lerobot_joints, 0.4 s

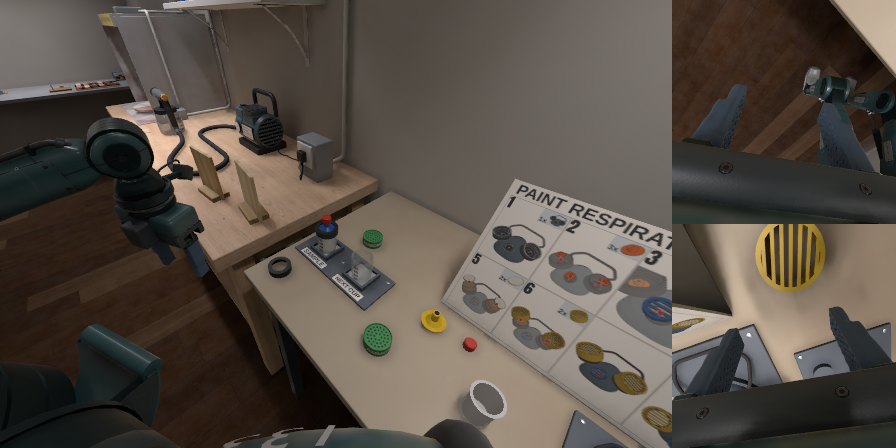R joints 92 96 -101 112 -96 86 -131, 319 -486 935, -5 -7 -100, -52 -85 8, 79. L joints 110 98 -100 130 94 -99 34, 292 400 1017, 1 0 -100, 4 -100 0, 66. Torso joints 411. Base. Head 23 38. Camera 108 34 1351, 72 31 -62, 39 -92 0
{"right_j1.pos": 92.4, "right_j2.pos": 95.7, "right_j3.pos": -100.6, "right_j4.pos": 112.3, "right_j5.pos": -96.3, "right_j6.pos": 86.3, "right_j7.pos": -131.4, "right_grip.pos": 71, "left_j1.pos": 109.6, "left_j2.pos": 98.3, "left_j3.pos": -99.5, "left_j4.pos": 129.6, "left_j5.pos": 93.5, "left_j6.pos": -98.8, "left_j7.pos": 34.2, "left_grip.pos": 60, "t1.pos": 411.5, "forward.pos": 0.0, "left.pos": 0.0, "turn_left.pos": 0.0, "pan.pos": 23.0, "tilt.pos": 38.5}

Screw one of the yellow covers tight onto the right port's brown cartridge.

{"right_j1.pos": 90.5, "right_j2.pos": 92.3, "right_j3.pos": -104.5, "right_j4.pos": 97.8, "right_j5.pos": -92.6, "right_j6.pos": 77.3, "right_j7.pos": -136.3, "right_grip.pos": 71, "left_j1.pos": 109.5, "left_j2.pos": 98.3, "left_j3.pos": -99.6, "left_j4.pos": 129.6, "left_j5.pos": 93.4, "left_j6.pos": -98.7, "left_j7.pos": 34.2, "left_grip.pos": 60, "t1.pos": 412.0, "forward.pos": 0.1, "left.pos": 0.0, "turn_left.pos": 0.0, "pan.pos": 23.0, "tilt.pos": 38.5}
